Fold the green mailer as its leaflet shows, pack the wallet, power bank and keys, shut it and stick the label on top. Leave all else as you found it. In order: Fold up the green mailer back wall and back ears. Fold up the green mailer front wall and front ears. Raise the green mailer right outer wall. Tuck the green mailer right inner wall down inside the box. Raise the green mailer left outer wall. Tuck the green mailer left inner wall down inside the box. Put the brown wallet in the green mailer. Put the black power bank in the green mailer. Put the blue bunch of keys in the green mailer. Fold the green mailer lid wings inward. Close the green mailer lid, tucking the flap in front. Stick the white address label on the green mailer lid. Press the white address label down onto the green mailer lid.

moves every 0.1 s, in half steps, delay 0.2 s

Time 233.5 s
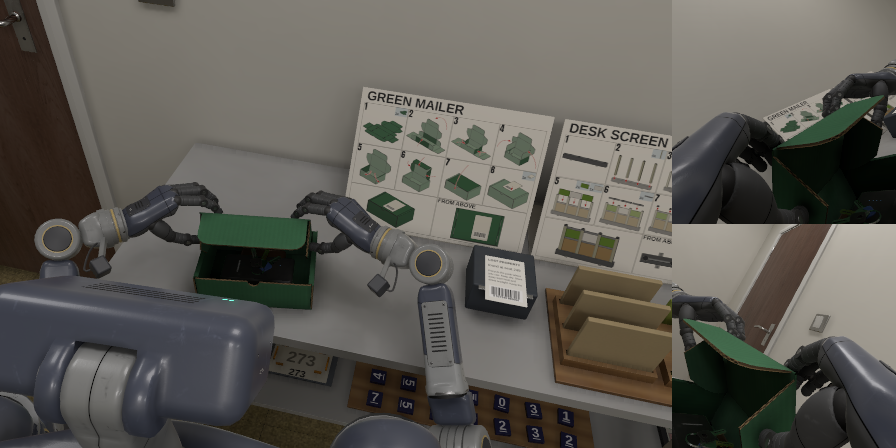C543 R499670422428559538453419537050t515515624i521580625m504579625r487580622l472582609e560710335 L453670423574559534451581467050t514485624i521420625m504420625r488420622l473418609e407717345

R498522486521486491500 L500522486521514507500t502481497i499510499m500505499
R499516492514484488500i500495500 L499516492516516512500t503470492i499516497m500508498
R499508496508484485500t501504500i500497500m500499500 L499510496510518515500t502478494i500514498
R508500499505488489500t500499500i500500499m500501500r500501500l500501500 L494502499t500502500i500501500m500499500r500499500l500499500
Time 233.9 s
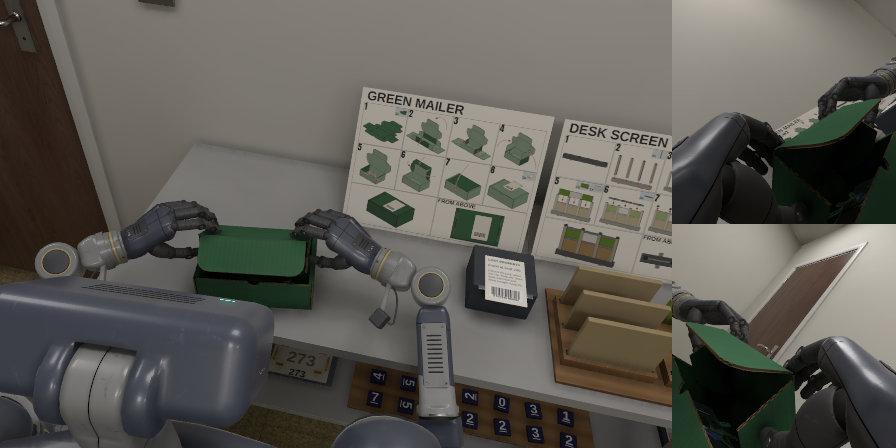C543 R499675419428553544448416517045t515519624i521578625m504578625r487575622l472577609e558713333 L453675420575553539447584487038t515476624i521423625m504424625r488425622l473423609e408718342

R514492498i500501500m499500500r500501500 L486494500501504504500t499513504i501498501m500498502r500502500l500502500
R518488499t500497500i500503500m500502500r500502500l500502500 L482490501t498515504i500497501m500496502r500501500l500501500
R520490501498502500500t500494500i500504500m500503500r500506500l500506500 L482490501t499508502i501500500m500500501r500503500l500503500
R519494505492504497500t500493500i500505500m500505500r500508500l501505500 L486488498496496501500t500504500i500500499m500499500r500499500l501500500
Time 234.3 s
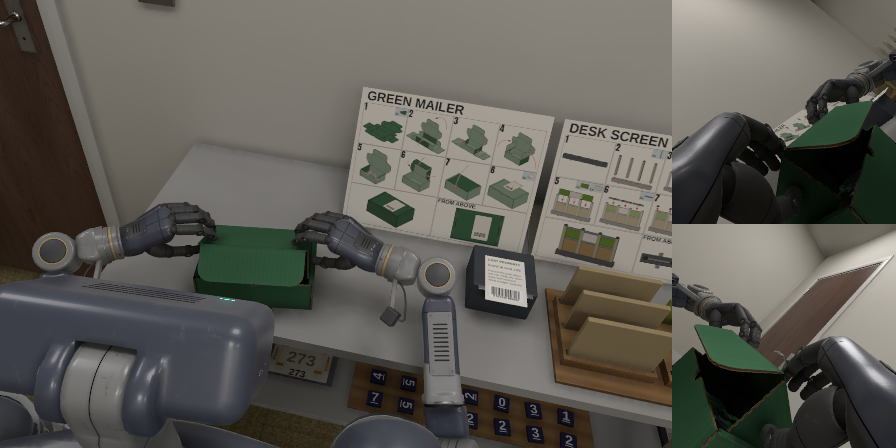C543 R500676418428556540442419510044t515519624i521577625m504578625r487575622l472577609e560710335 L451676420574557535442581493031t516471623i521425625m504426624r488425622l473423609e406716345

R518498510485506496500t500495500i500502500m500502500r500505500l500505500 L489484493492490503500t500503500i500499500m500497500r500498500l500498500
R516502516477508495500t500494500i500505500m500505500r500506500l501504500 L494482489487484508500t500509500i500491500m500492500r500491500l500492500
R517504520471510494500t500496500i500503500m500503500r500503500l500504500 L500480484483480510500t500504500i500495500m500497500r500497500l500497500
R519506522471512492500t500494500i500506500m500506500r500506500l500506500e530468514 L502478484481478511500t500508500i500491500m500494500r500491500l500493500
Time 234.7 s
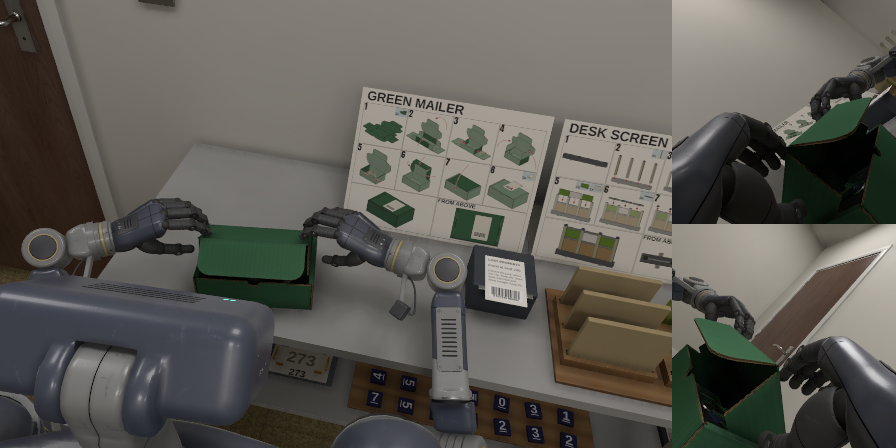C543 R505675420430561538441421519055t515512624i521582625m504582625r487582622l473584609e563707337 L448673419571560537440579487044t515481625i521421625m504423626r488425622l473423609e404715346

R519508520471512492500t500497500i500503500m500503500r500503500l500503500 L504480483479478511500t500504500i500496500m500498500r500495500
R517506520469512492500t500494500i500505500m500505500r500506500l500505499 L503480481479478511500t500506500i500494500m500495500r500493500
R515506522469512492500t500496500i500503500r500503500 L503478481481478511500t501504500l500496500e484484516
R515506522471512492500t500494500i500505500m500506500r500506500l500505498 L502478484481478511500t501504500i500499500m500496500r500497500l500498500
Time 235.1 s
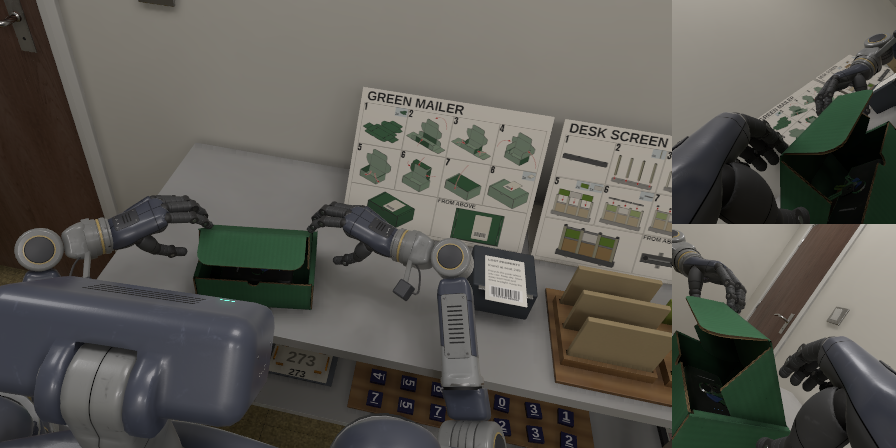C543 R509677425437572528439432541066t515507624i521587625m504587625r487588622l473590609e569700340 L448669416560571537438571465059t514488625i521412625m504417626r488417622l473415610e403714348

R515508522471512492500t500497500m500504500r500503500l500502499 L502480484479478511500t500504500i501500500m500497500r500497500l500496499
R513510522471512492500t500495500i500505500m500505500r500505500l500504498 L504480485479478511500t500503500i500501500
R509512521471512492500i500504500 L508480485479476511500t500503500m500498500r500497500
R501516522470512490500t500495500i500505500m500505500r500505500l499507497 L526480484481476509500i500501500
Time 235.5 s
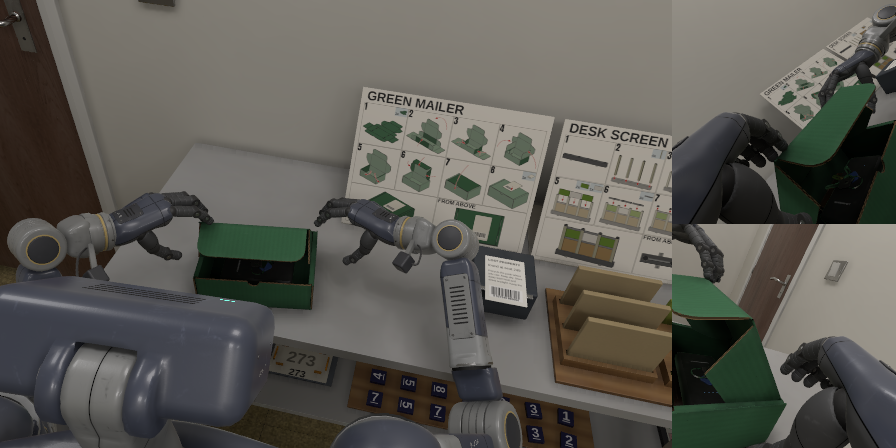C543 R513679429443580517440445558076t515501624i521592625m504593625r487593622l473593608e572694344 L448666413549580536440560448066t515493625i521410625m504413626r488413622l473412609e400710352

R495518521471512492500 L548482483481478507500t500502500m500498500
R493520521471512492500t500495500i500505500m500505500r500505500l499506497 L570488484482482504500
R493520521471512492500r500504500l500505498e496460529 L587492486486484502500t500502500i500499500m500498500r500498500l500499500
R493522521469512492500t501495499i500505499m500505500r500505500l500505497 L593494485490486501500
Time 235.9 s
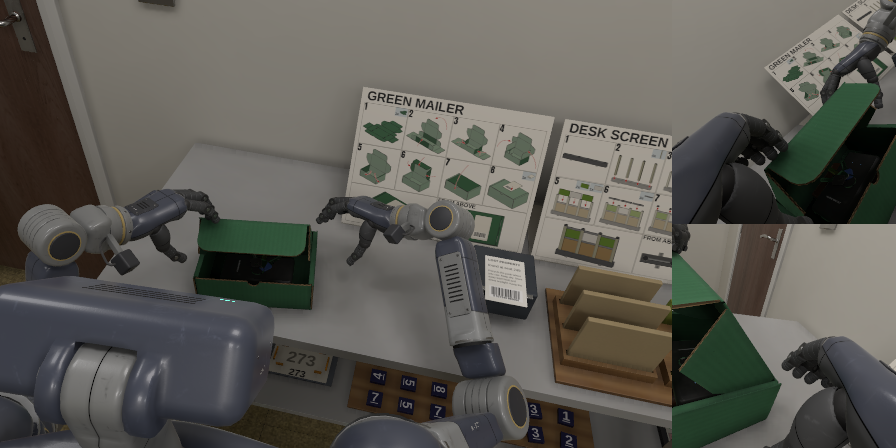C543 R513683434449586502443464574087t515496624i521598625m504598625r487598622l473596606e572686349 L453662410537588530447547430070t515495625i521410625m504411626r488410622l473410609e401702361

R491522519469512492500m500504500r500504500l499505497 L591494487490486499500t500502500i500498500m500498500l500498499
R486524518471512492500t500496499i500504499m500505500r500505500l499504498 L587494488490486499500m500499500l500498499
R480526515475510491500t500497499l500502499 L583494488492488499500m500499500r500499500
R468524502483506494500 L567494489494490499500l500499500
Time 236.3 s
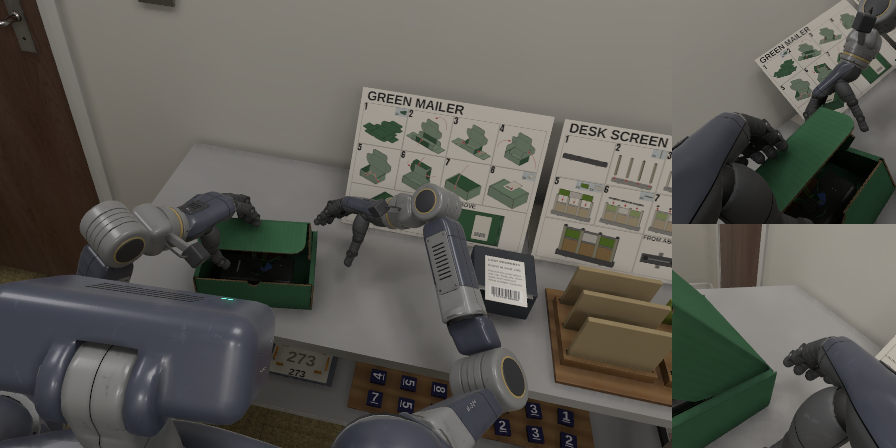C543 R512688438453587486449486585096t515491624i521603625m504603625r487604622l472601604e570678356 L473661408533591526455539420073t515497625i521410625m504409626r488409622l473409609e411695368

R460520489l500501500 L549496491496494501500
R472510490 L525498494498496500500l500499500
hold
hold
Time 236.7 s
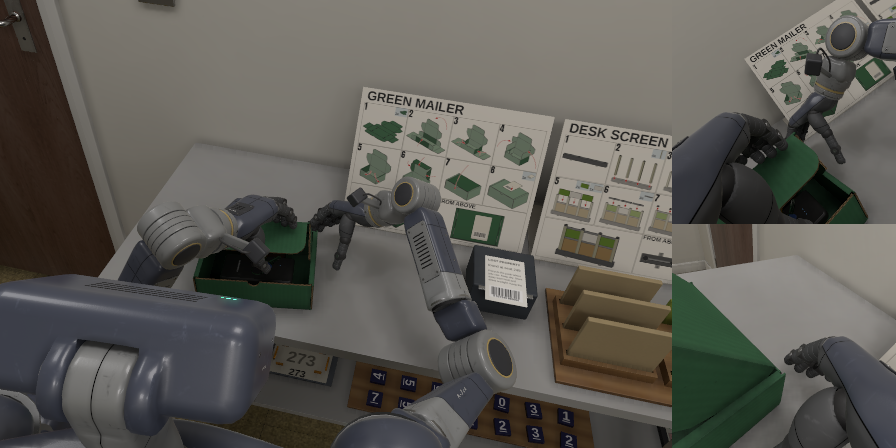C543 R505694438456587476452500588096t515488623i521606624m504606625r487607622l472605602e566677360 L489660406531592523462535414074t515498625i521409625m504408626r488408622l472407608e423689373

hold
L498498498
hold
L498498498
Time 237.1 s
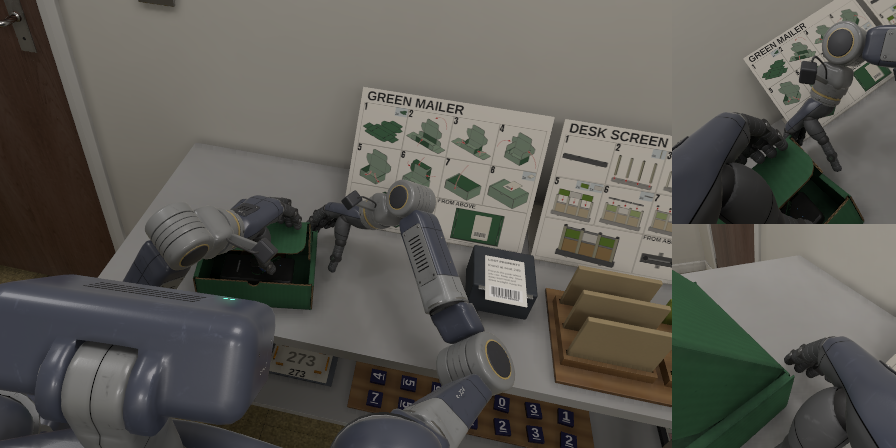C543 R505694438456587476453500588096t515488623i521606624m504606625r487607622l472603603e566677360 L489660406531592524462535414075t515498625i521409625m504408626r488408622l472406607e423689373

L498498498
hold
L498498498
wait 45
R498498486 L504492516485500506500
R496498474 L508486531471500512500
R498498474 L511486535469500512500
R499498480 L508494529475500512500
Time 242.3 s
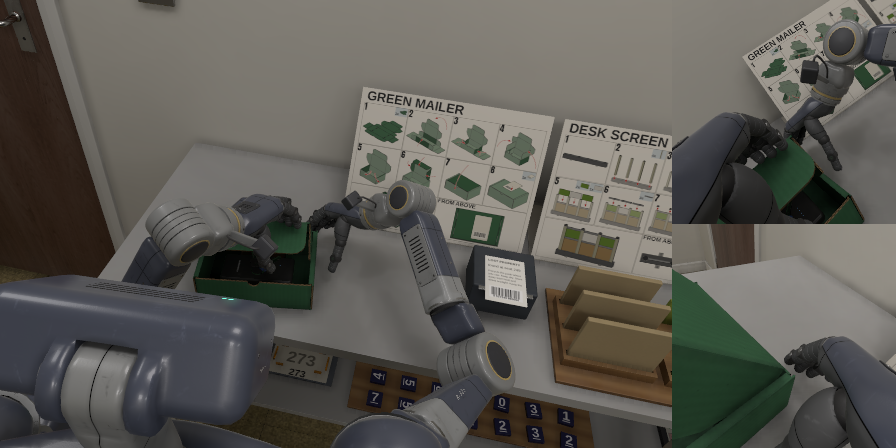C543 R505694437456587476453500588096t515488623i521606624m504606625r487607622l472603603e567678359 L489660407529594519462530413075t515498625i521409625m504408626r488408622l472406607e424687374

L504508512491500505500
L499524496504500497500
L497532490511500494500
L495534491513500494500e475546483
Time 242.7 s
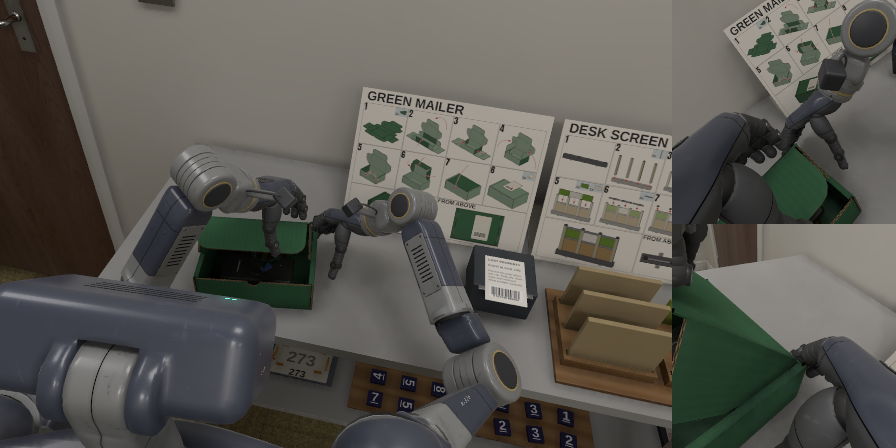C543 R505694434456587477453500588096t515488623i521606624m504606625r487607622l472603603e569679357 L491659412522598503460511409075t515498625i521409625m504408626r488408622l472406607e428678377

Re502494502 L495536495517500494500e471552478
R498500498 L496538503521500491500e470560470
L496538515519500491500t499499500r500502500l500502501
L498540527511500494500t499493501i500504501m500502500r500506500l500506502
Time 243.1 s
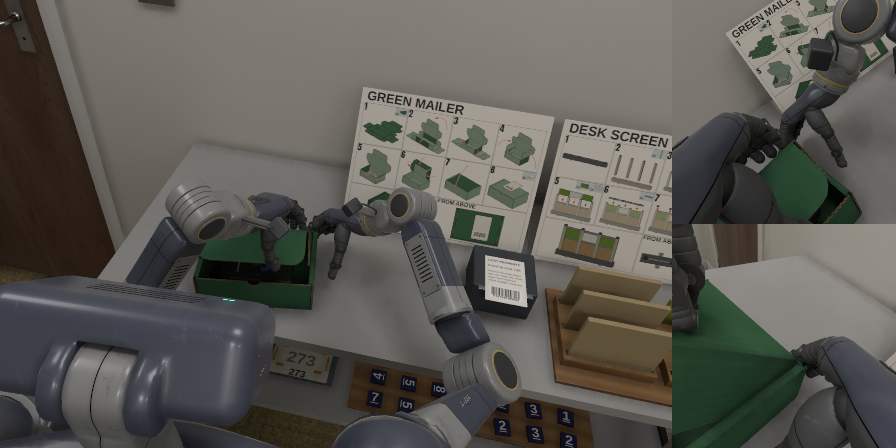C543 R505694434456587476453500588096t515488623i521606624m504606625r487607622l472603603e569679357 L490667412527595515461525411077t516500625i521407625m504408625r488408622l472406607e422691371

L499538535500500500500t499491501i500505501
L501536536494500503500
L501538520498500500500t499493500i499506500
L498538502502500500500t500496500i500504500
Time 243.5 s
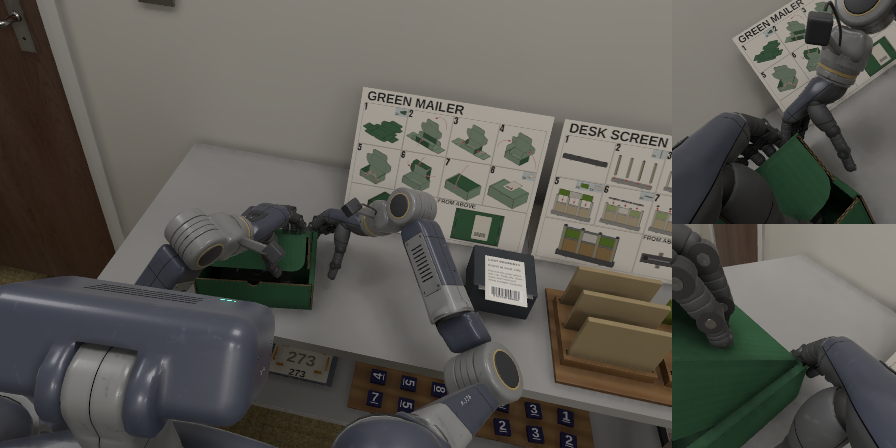C543 R505694434456587477453500588096t515488623i521606624m504606625r487607622l472603603e569679357 L490674417530593521462532413076t516499625i521407625m504409625r488413622l472411609e420697368

L497526494491500505500t501500500i500501500m500501500
L497510494475500512500t500501500i500499500
L497502494468498515500t500502500i500497500m500499500r500499500l500499500
L497500492466498515500t499499500i500499500m500501500r500501500l500499500
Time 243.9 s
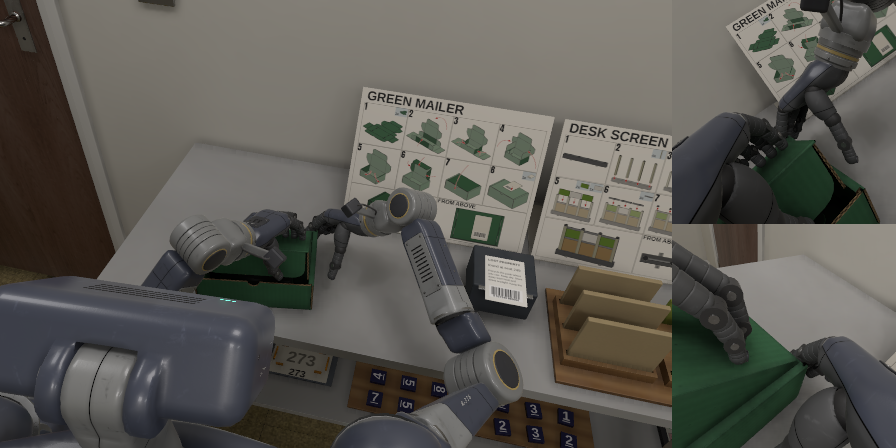C543 R505694433456587477453500588096t515488623i521606624m504606625r487607622l472603603e569679357 L490680419529594519461530413073t516497625i522409625m504409625r488413622l472412609e419700366

L497504490466500515500t499500500i500498500m500501500r500499500l500499500
L499506490466500515500i500498500m499501500r500499500l500498499
L499508490466500515500m499502501
L499508490470500514500
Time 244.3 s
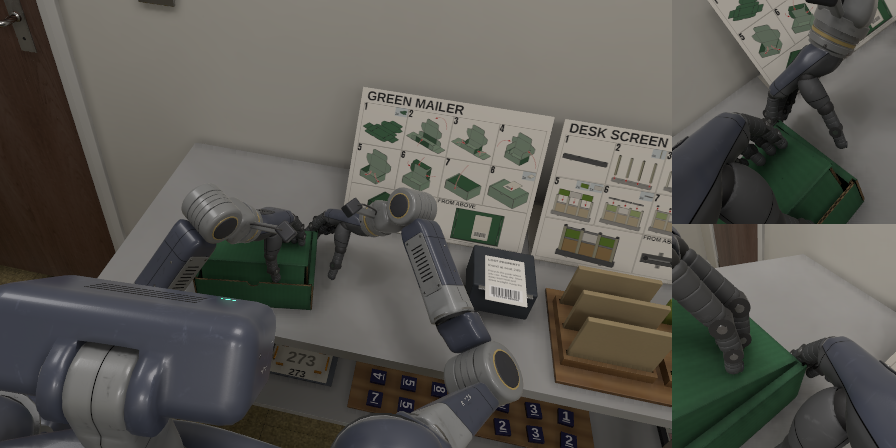C543 R505694434456587476453500588096t515488623i521606624m504606625r487607622l472603603e569679357 L490680417520598497460505408078t516499625i522407625m505405625r488411622l472411609e424691372

L499506492481500509500m499505501
hold
Lm500505500
R498498498 L497502494496500501500
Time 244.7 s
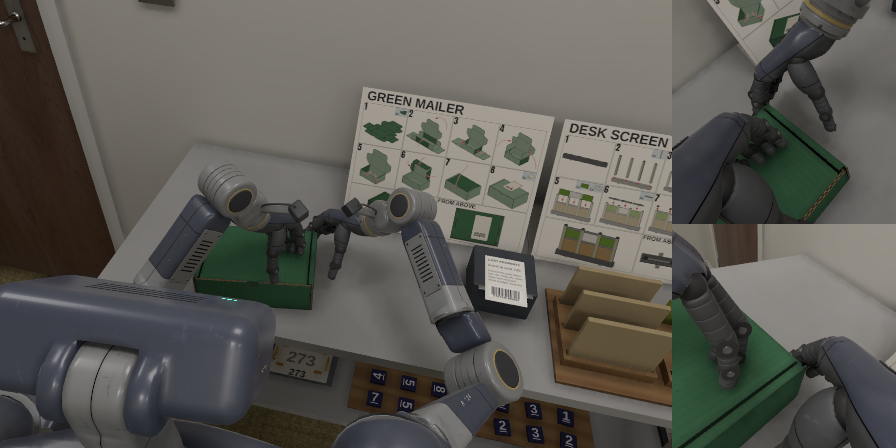C543 R505694434456587476453500588096t515488623i521606624m504606625r487607622l472603603e569679357 L490681415511597479461485409080t516499625i522405625m504405625r488411622l473412610e428684375

hold
L499502496m500502501
L500502498
hold
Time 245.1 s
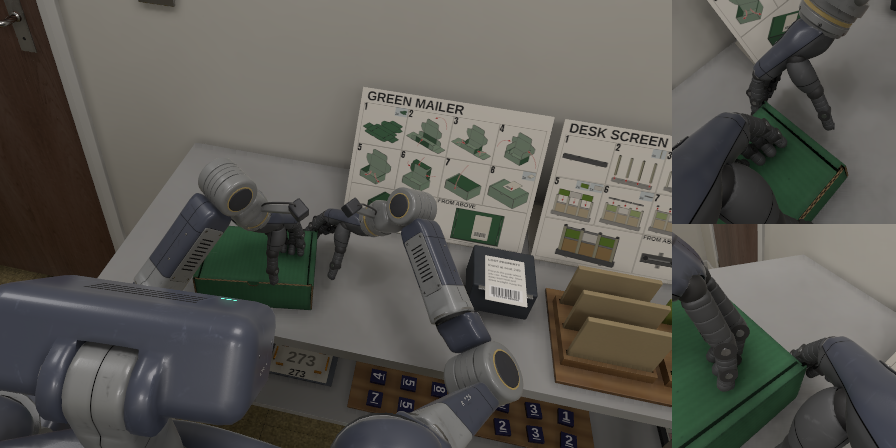C543 R505694434456587476453500588096t515488623i521606624m504606625r487607622l472603603e569679357 L490681415511597478461484409078t516499625i522405625m504408625r488411622l473412610e428684375

Lm500501501
hold
Lm500500501
hold
Lm500499500
hold
hold
Lm500498500
Ll499497499
hold
hold
Lm500498501
hold
Lm500497501
hold
hold
Lm501497500
hold
Lm501496500
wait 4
Lm500496500
hold
hold
hold
Lm500496501
hold
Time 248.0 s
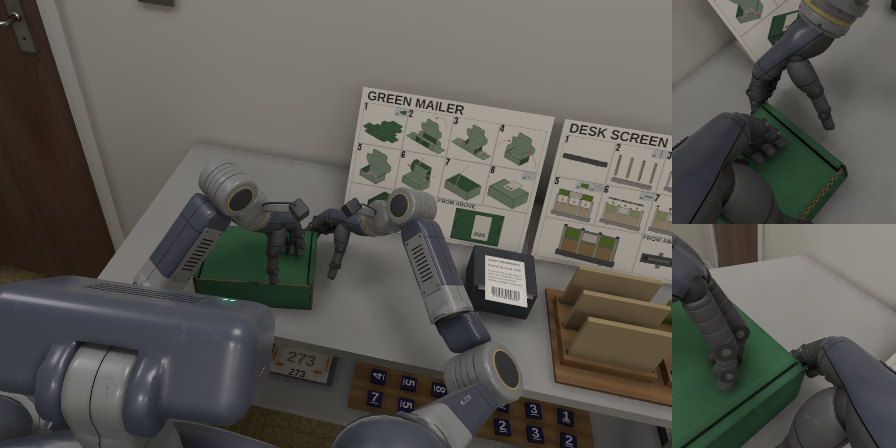C543 R505694434456587476453500588096t515488623i521606624m504606625r487607622l472603603e569679357 L490681414511597477461483409079t516499625i522405625m504407625r488411622l472412610e428684375

hold
hold
Lm499496500
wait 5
Lm500496500
hold
hold
hold
hold
Lm501495500
hold
hold
Lm500496500
Lm500497500
hold
hold
hold
Lm499497500
hold
Lm499498500
Lm499498501
hold
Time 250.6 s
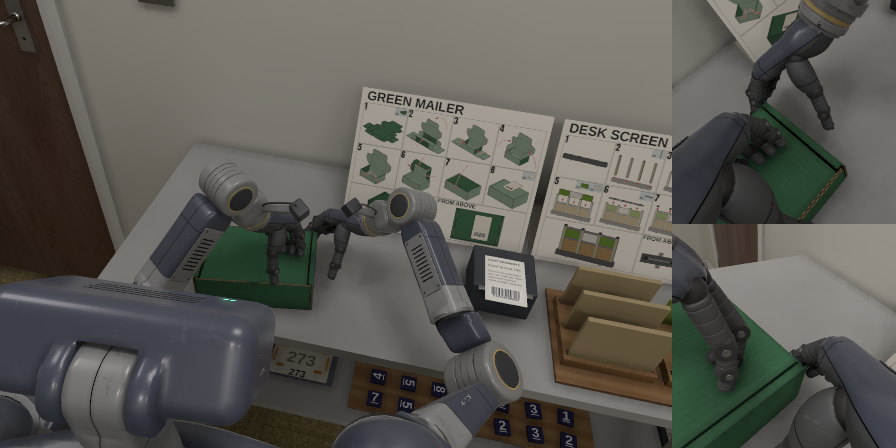C543 R505694434456587476453500588096t515488623i521606624m504606625r487607622l472603603e569679357 L490681414511597477461483410079t516499625i522405625m504406626r488411622l472411609e428684375

Lm500498501
hold
hold
Lm500498500
Lm500499500
hold
hold
hold
hold
hold
hold
hold
hold
hold
hold
Lm499500500
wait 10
Lm500501500
hold
hold
hold
hold
hold
hold
Lm500501501
R510494501 L498488498
R533484504 L496464499500502500500
R550474497506504499500t500502501i500497501m500498500r500497500l500499500 L490454501502504500500t499499500i499502500r500496500l500494498
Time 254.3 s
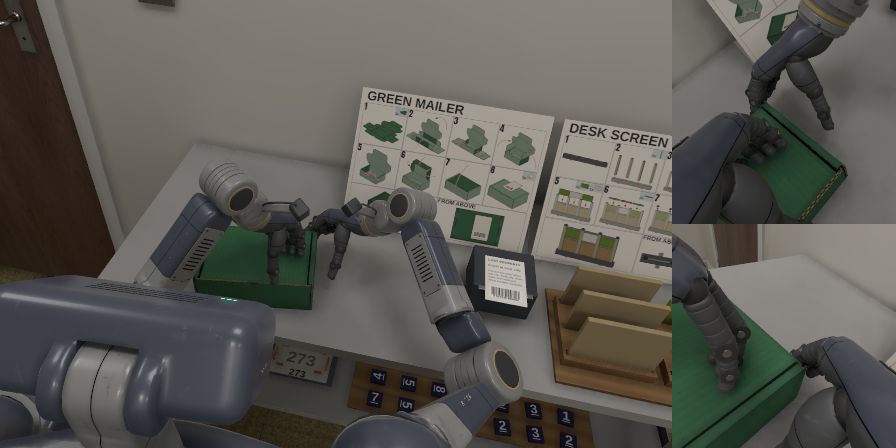C543 R506694434456587476453500588096t515488623i521606624m504606625r487607622l472603603e569679357 L490681415511597477461483410079t516499625i522405625m504407626r488411622l472411609e428683375

R553470474514510500500 L479468509504508499500t499493500i499505500m500502499
R551468457520514499500t500506501i500496501m500499500r500495500l500498501 L472486514506512499500t499499500i499502500m500499499r500499500l500498499
R548468451520514497500t500510502i500495501m500499500e544520435 L468494515508514499500t500490500i500506500m500503499e470498504
R544470452520514497500t500504500i500497500m500497500r500499500l499499500e538518436 L468498515508514501500t500500499i500503500
